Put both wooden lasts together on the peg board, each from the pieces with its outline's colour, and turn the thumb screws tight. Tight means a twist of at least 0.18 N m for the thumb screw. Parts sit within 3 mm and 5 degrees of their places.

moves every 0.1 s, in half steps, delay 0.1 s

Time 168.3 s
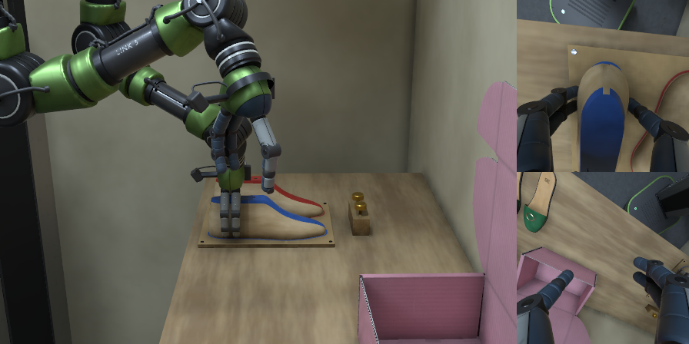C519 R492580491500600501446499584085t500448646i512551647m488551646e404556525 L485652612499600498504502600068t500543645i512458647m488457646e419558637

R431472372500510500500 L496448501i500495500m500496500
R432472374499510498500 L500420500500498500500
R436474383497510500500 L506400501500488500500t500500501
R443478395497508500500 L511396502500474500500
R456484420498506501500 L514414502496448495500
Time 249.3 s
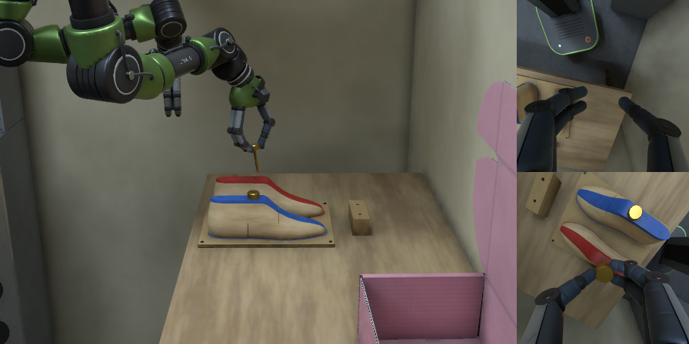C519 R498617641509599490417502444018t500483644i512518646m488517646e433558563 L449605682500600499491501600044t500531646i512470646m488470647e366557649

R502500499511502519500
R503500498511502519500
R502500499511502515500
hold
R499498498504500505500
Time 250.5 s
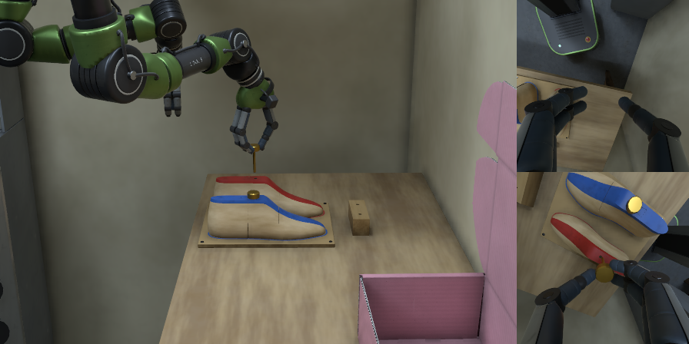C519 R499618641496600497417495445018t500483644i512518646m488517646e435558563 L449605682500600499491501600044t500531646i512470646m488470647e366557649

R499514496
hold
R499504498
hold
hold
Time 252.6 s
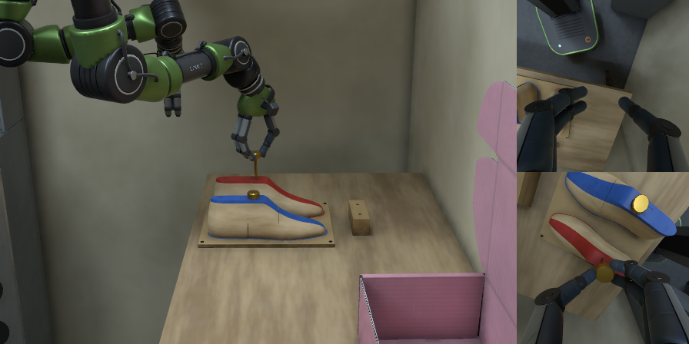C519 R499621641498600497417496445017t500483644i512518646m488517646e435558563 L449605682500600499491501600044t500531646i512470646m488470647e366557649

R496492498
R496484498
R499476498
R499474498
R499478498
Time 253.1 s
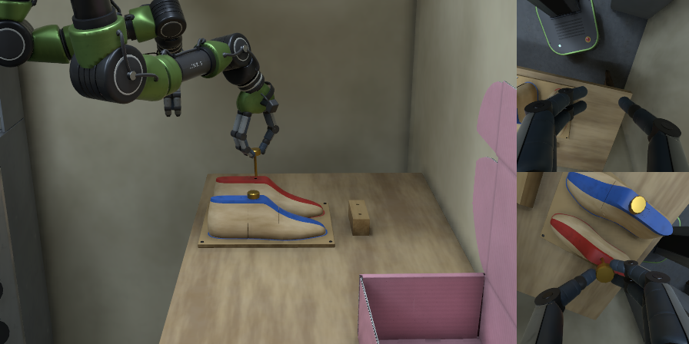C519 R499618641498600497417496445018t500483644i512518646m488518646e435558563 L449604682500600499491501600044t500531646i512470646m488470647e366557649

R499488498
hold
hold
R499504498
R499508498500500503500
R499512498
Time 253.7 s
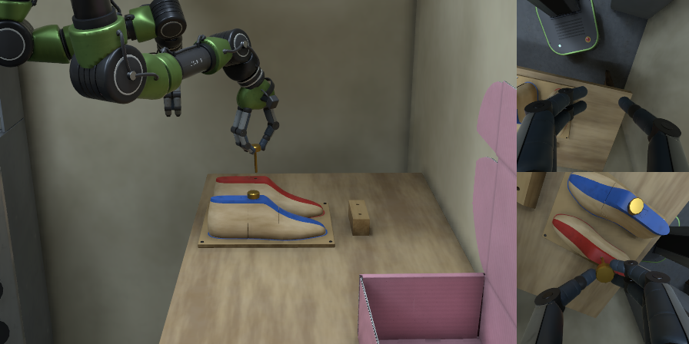C519 R499618641498600497417496445018t500483644i512518646m488518646e435558562 L449604682500600499491501600044t500531646i512470646m488470647e366557649

R499512498501500504500
hold
hold
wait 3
R496498498499500498500
R496500498
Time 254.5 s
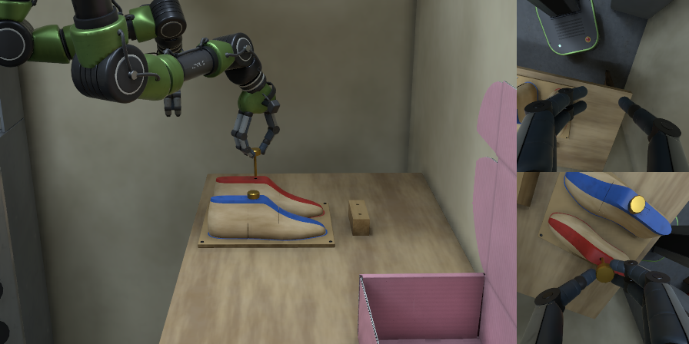C519 R499620641495600497417495445018t500483644i512518646m488518646e435557563 L449604682500600499491501600044t500531646i512470646m488470647e366557649

R496502498
R497506500
R497506500
R499508498
R499510498
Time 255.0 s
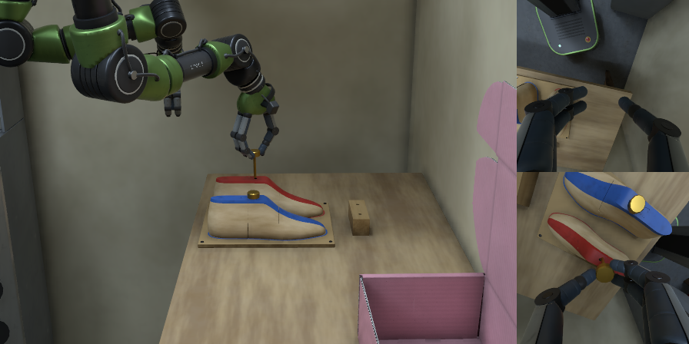C519 R499620641496600497417495445018t500483644i512518646m488518646e435557563 L449605682500600499491501600044t500531646i512470646m488470647e366557649

R499512498
R499514498
R498518497
R499498498
hold
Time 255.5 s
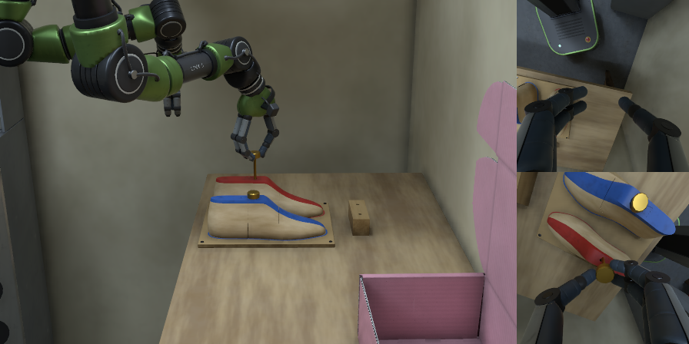C519 R499622641496600497417495445017t500483644i512518645m488518645e435557563 L449604681500600499491501600044t500531646i512470646m488470647e366557649

hold
hold
hold
R498492497
R499484498
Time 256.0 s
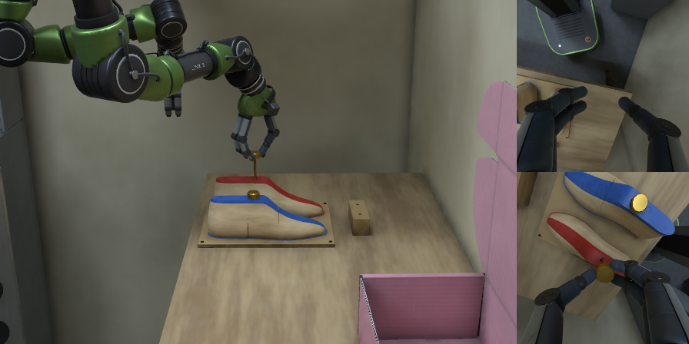C519 R499621641496600497417494445017t500483644i512518645m488518646e435557563 L449605682500600499491501600044t500531646i512470646m488470647e366557649

R499476498
R499472498
R499478498
hold
hold
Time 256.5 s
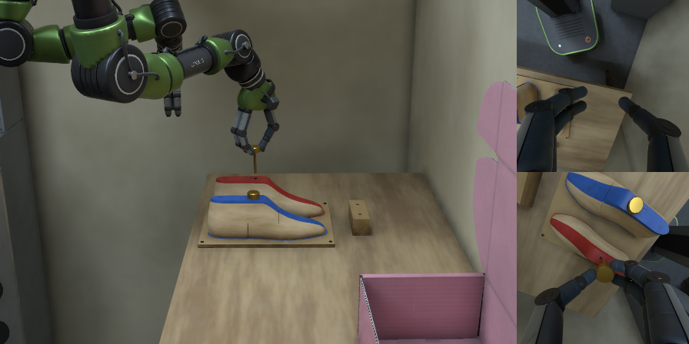C519 R499617641496600497417495445018t500483644i512518646m488518646e435558563 L449605682500600499491501600044t500531646i512470646m488470647e366557649

hold
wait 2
R499498498501500502500
R499500498500500503500
R499506498
R499510498
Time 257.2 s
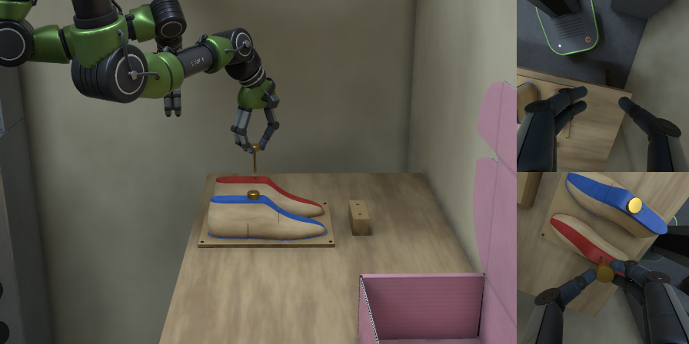C519 R499617641495600497417494445018t500483644i512518646m488518646e435557563 L449605682500600499491501600044t500531646i512470646m488470647e366557649

R499512498
R499514498
R499512498
R499510498
R499508498
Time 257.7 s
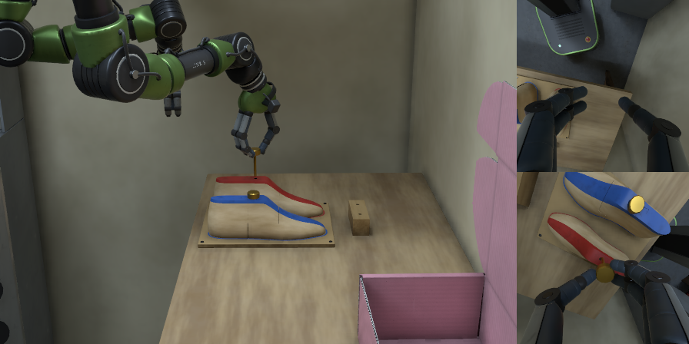C519 R499620641495600496417493445018t500483644i512518646m488518646e436557564 L449605682500600499491501600044t500531646i512470646m488470647e366557649

R499506498
R499508498
R499510498
R499512498
R497516500
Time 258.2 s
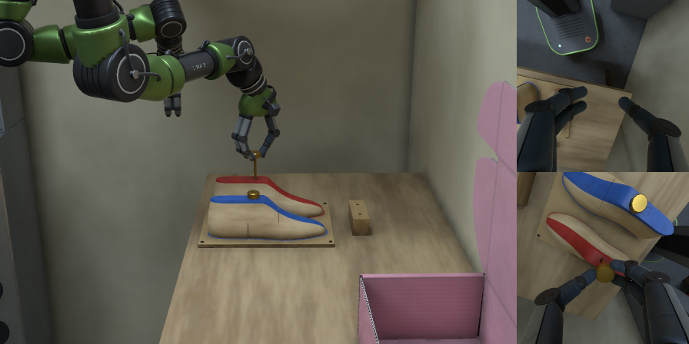C519 R499622641495600496417494445018t500483644i512518646m488518646e436557564 L449604682500600499491501600044t500531646i512470646m488470647e366557649

R499498498
hold
hold
hold
hold
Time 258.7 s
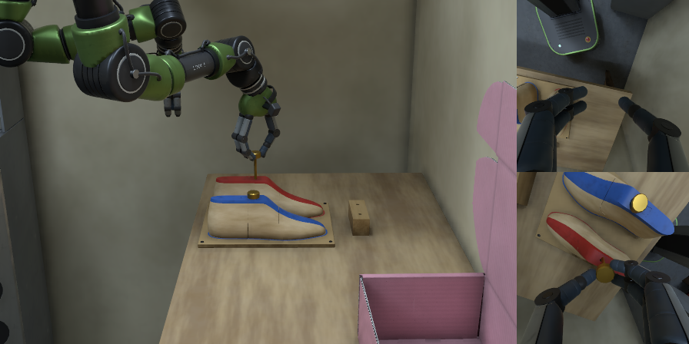C519 R499621641494600496417493445017t500483644i512518646m488518646e436557564 L449605682500600499491501600044t500531646i512470646m488470647e366557649

R496492498
R496484498
R499476498
R499474498
R499480498
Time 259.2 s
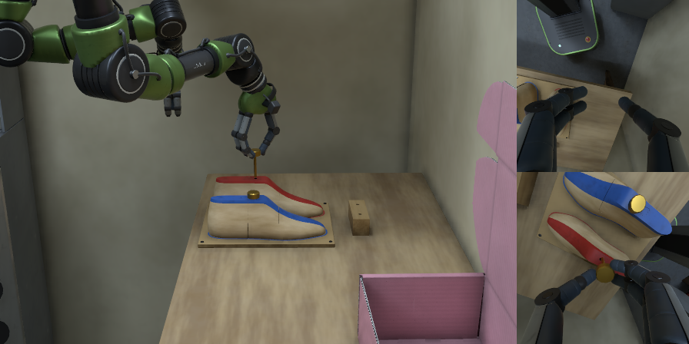C519 R499619641495600496417494445018t500483644i512518646m488518646e436557564 L449604682500600499491501600044t500531646i512470646m488470647e366557649

hold
R499494498
hold
hold
hold
R499504498
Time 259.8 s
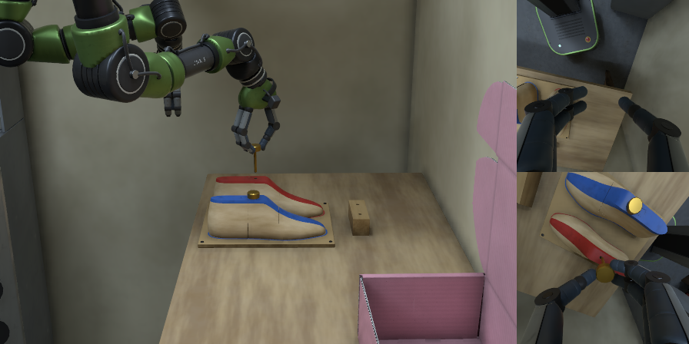C519 R499617641495600496417494445018t500483644i512518646m488518646e436557564 L449604682500600499491501600044t500531646i512470646m488470647e366557649

R497510500
R497514500
R497514500
hold
hold
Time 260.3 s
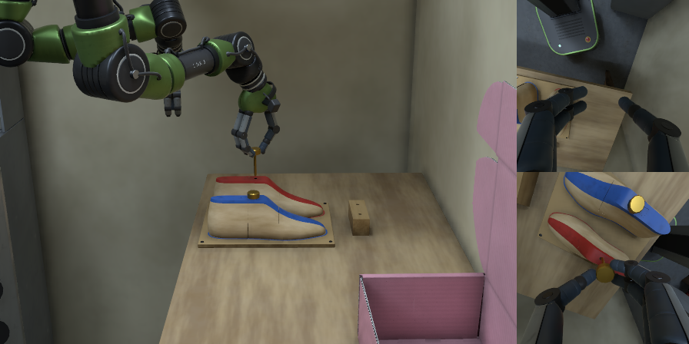C519 R499620641495600496417493445018t500483644i512518646m488518646e436557564 L449605682500600499491501600044t500531646i512470646m488470647e366557649

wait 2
R499500498501500502500
hold
R500500497500500503500
R499502498
R498504497
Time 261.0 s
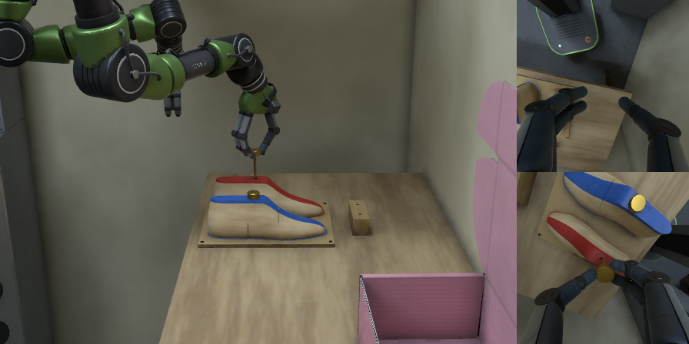C519 R499620641494600497417493445018t500483644i512518646m488518646e436557564 L449605682500600499491501600044t500531646i512470646m488470647e366557649

R498506497
R499508498
R499510498
R499512498
R499514498
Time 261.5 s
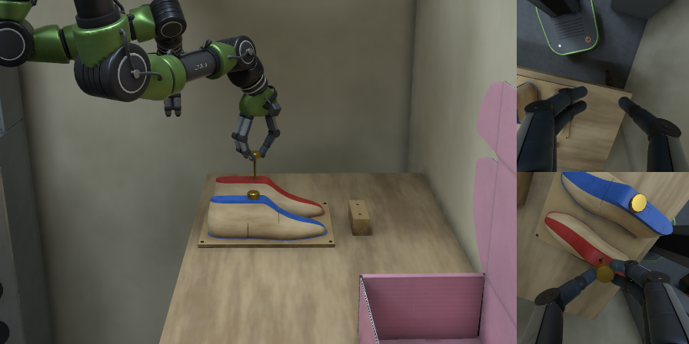C519 R499622641493600496417492445018t500483644i512518646m488518646e436557564 L449604682500600499491501600044t500531646i512470646m488470647e366557649

R499498498
hold
hold
hold
hold
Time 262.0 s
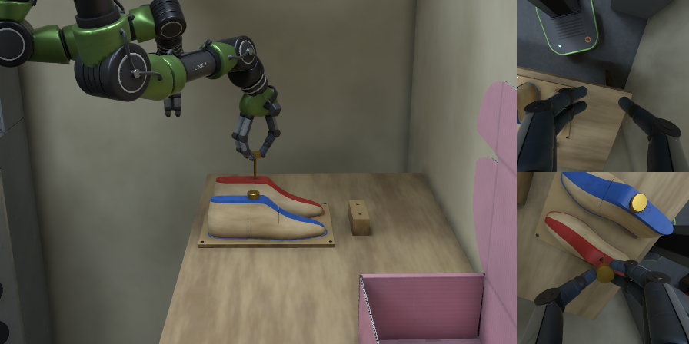C519 R499622641493600496417492445017t500483644i512518646m488518646e436557564 L449605682500600499491501600044t500531646i512470646m488470647e366557649

R496492498
R497484500
R499478498
R500474500
R499480498
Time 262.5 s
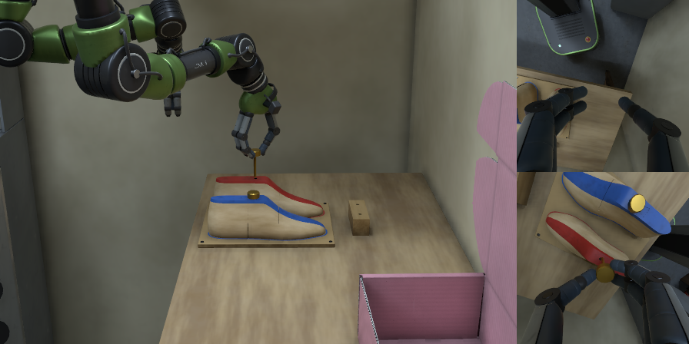C519 R499620641493600496417492445018t500483644i512518646m488518646e436557564 L449604682500600499491501600044t500531646i512470646m488470647e366557649

hold
hold
hold
hold
R499504498
R498510497
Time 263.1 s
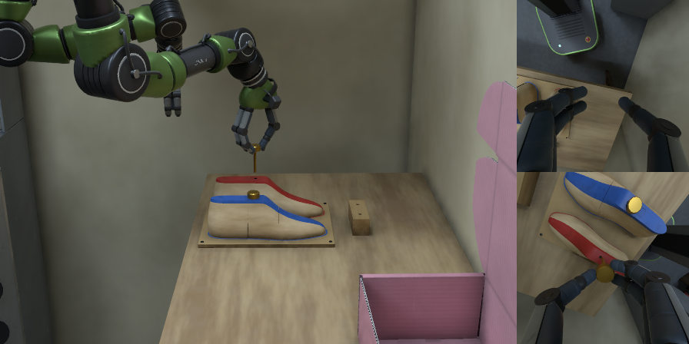C519 R499617641493600496417492445018t500483644i512518646m488518646e436557564 L449604682500600499491501600044t500531646i512470646m488470647e366557649

R498512497500500497500
R496512498
R496508498
hold
hold
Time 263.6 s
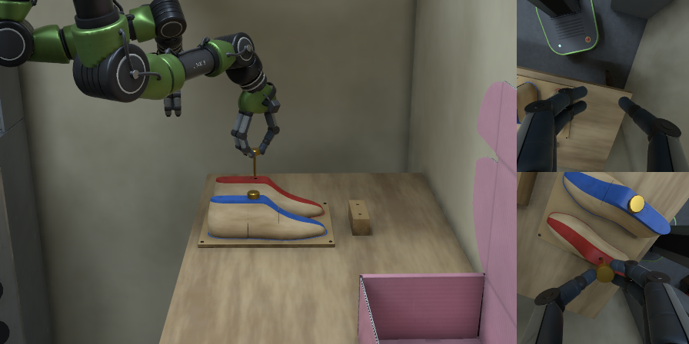C519 R499620641494600496417493445018t500483644i512518646m488518646e436557564 L449605682500600499491501600044t500531646i512470646m488470647e366557649

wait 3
R500498497502500499500
R500500497
R500504497
R499506498
R499508498
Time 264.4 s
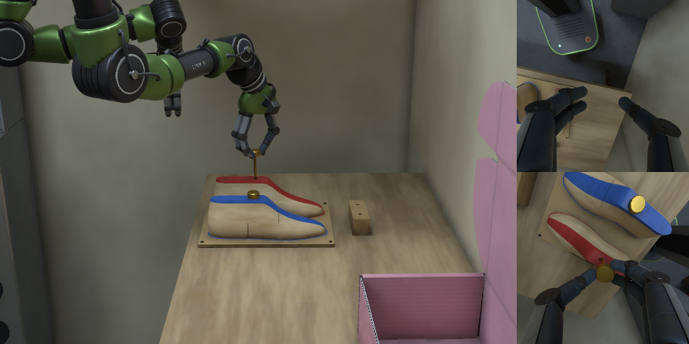C519 R499620641495600497417494445018t500483644i512518646m488518646e436557563 L449605682500600499491501600044t500531646i512470646m488470647e366557649

R499508498
R499510498
R499512498
R499516498
R499498498
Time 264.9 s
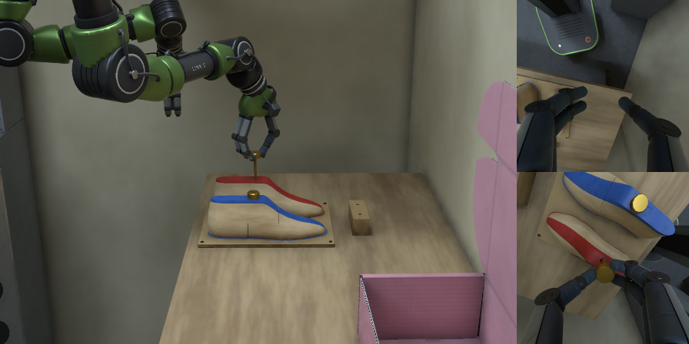C519 R499622641495600497417494445017t500484644i512518646m488518646e436557563 L449604681500600499491501600044t500531646i512470646m488470647e366557649

hold
hold
hold
hold
R498492497
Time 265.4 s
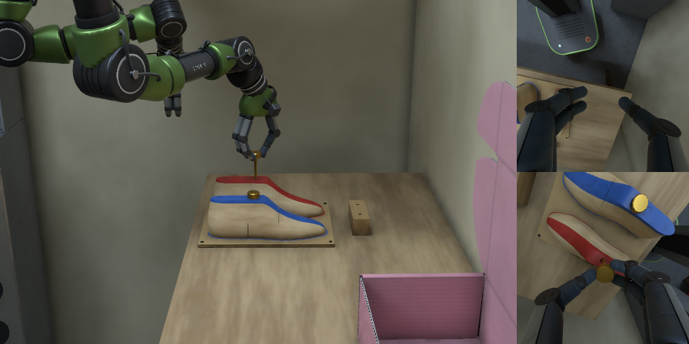C519 R499622641495600497417494445017t500483644i512518646m488518646e436557564 L449605682500600499491501600044t500531646i512470646m488470647e366557649

R498484497
R499476498
R500474500
R500480500
hold
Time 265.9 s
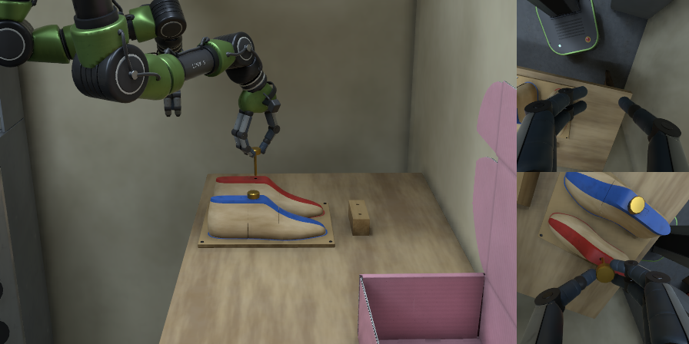C519 R499619640495600497417494445018t500483644i512518646m488518646e435557563 L449604682500600499491501600044t500531646i512470646m488470647e366557649

hold
hold
hold
R498504501
R498508504
R496512505
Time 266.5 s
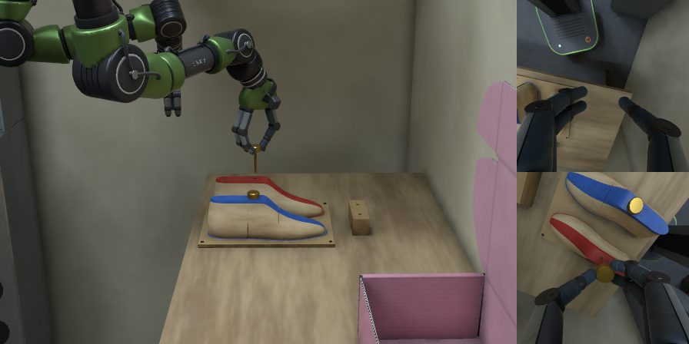C519 R499618641495600497417494445018t500483644i512518646m488518646e436557563 L449604682500600499491501600044t500531646i512470646m488470647e366557649

R496512505
hold
R498504501
hold
hold
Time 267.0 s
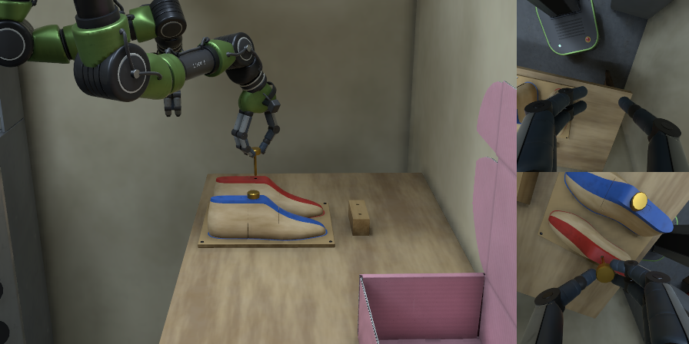C519 R499620642495600497417494445018t500483644i512518646m488518646e436557564 L449605682500600499491501600044t500531646i512470646m488470647e366557649

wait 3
R498500497497500500500
R498502497
R499504498
R497504500
R499506498
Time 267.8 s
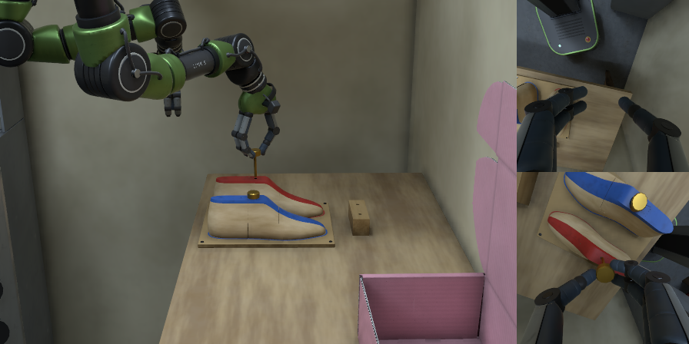C519 R499621642495600496417493445018t500483644i512518646m488518646e436557565 L449605682500600499491501600044t500531646i512470646m488470647e366557649

R499508498
R499512498
R499512498
R499514498
R499514498
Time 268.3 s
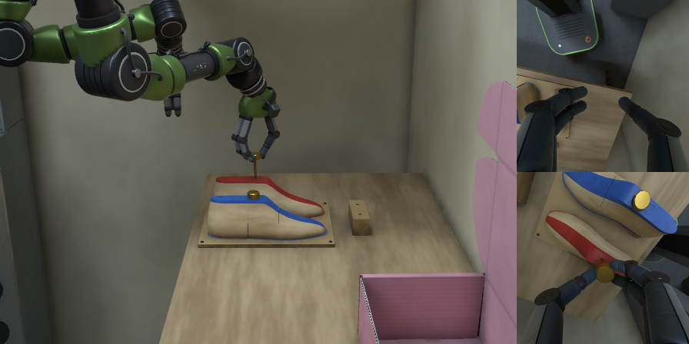C519 R499623642495600496417493445018t500484644i512518646m488518646e436557565 L449605682500600499491501600044t500531646i512470646m488470647e366557649

R499514498
R499514498
R499514498
R499512498
R499512498
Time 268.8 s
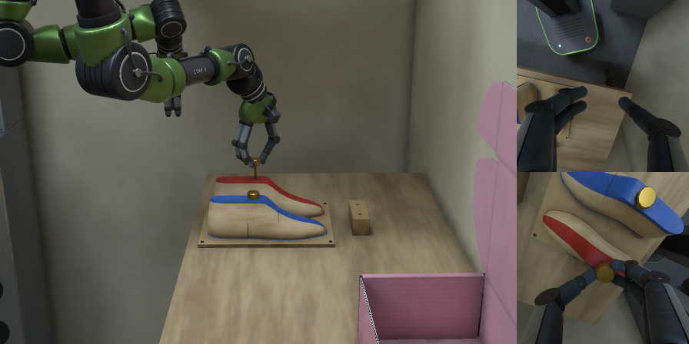C519 R499626642495600496417493445018t500484644i512518646m488518646e437557565 L449605682500600499491501600044t500531646i512470646m488470647e366557649

R499514498
R499514498
R500514500
R499514498
R499514498
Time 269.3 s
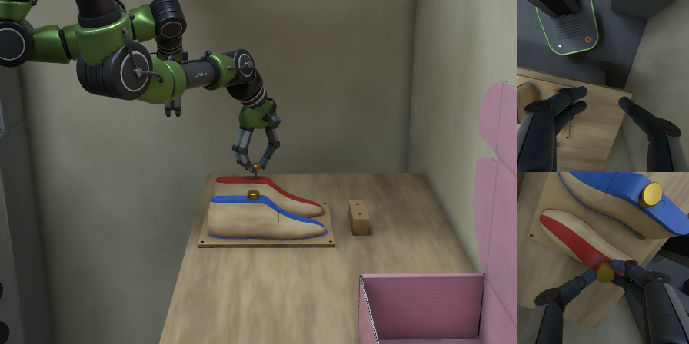C519 R499629642495600496417493445018t500484644i512518646m488518646e437557566 L449605682500600499491501600044t500531646i512470646m488470647e366557649

R499512498
R499512498
R499514498
R497512500
R497510500
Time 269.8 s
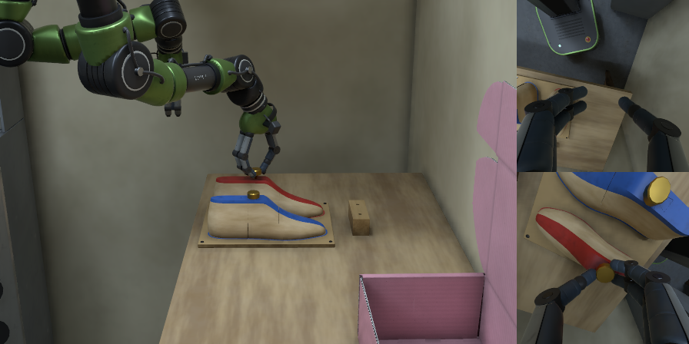C519 R499632642495600496417493445018t500484644i512518646m488518646e437557566 L449605682500600499491501600044t500531646i512470646m488470647e366557649

R497508500
R499508498
hold
hold
hold
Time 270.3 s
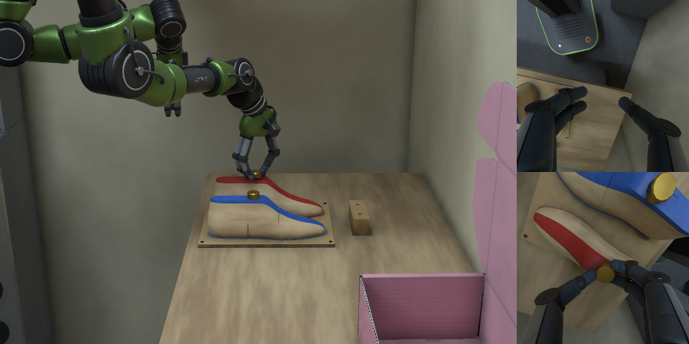C519 R499634642495600496417493445018t500484644i512518646m488518646e438557567 L449604681500600499491501600044t500531646i512470646m488470647e366557649

hold
R499504496500526500500
R499504496500554500500
R499504496500576500500
R499504496500584500500
R498504494500588500500
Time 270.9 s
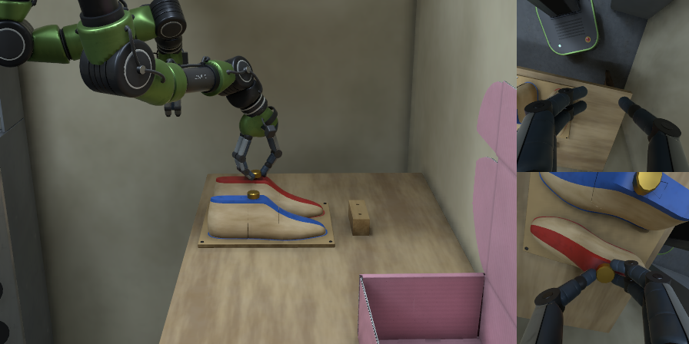C519 R499634642494600497407493464017t500484644i512518646m488518646e438556568 L449605682500600499491501600044t500531646i512470646m488470647e366557649

R498504494500588500500
R498504494499590498500
R496504495499590498500
R496504495499590498500
R496504495500588500500
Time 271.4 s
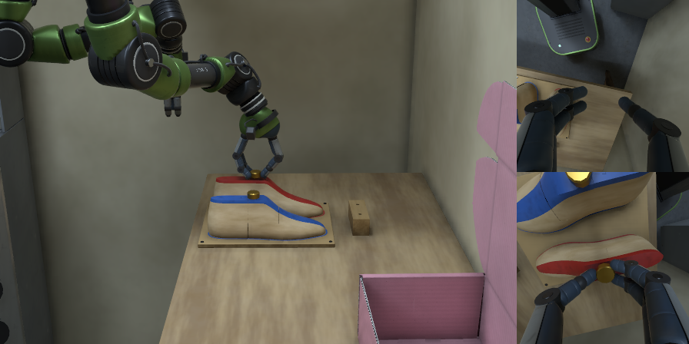C519 R499634641494600502405493531017t500484643i512518646m488518646e442554576 L449605682500600499491501600044t500531646i512470646m488470647e366557649

R496504495498588501500
R496504495498588501500
R495504496498588501500
R495504496498588501500
R495504496498590501500
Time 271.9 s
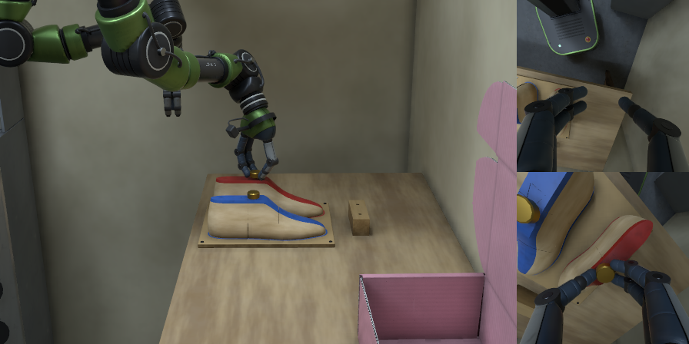C519 R499634641496600506440493580017t500484643i512518646m488518646e447550583 L449604681500600499491501600044t500531646i512470646m488470647e366557649

R495504496498590501500
R495502496498588501500
R495502496498588501500
R496502498498588501500
R494502499500588500500
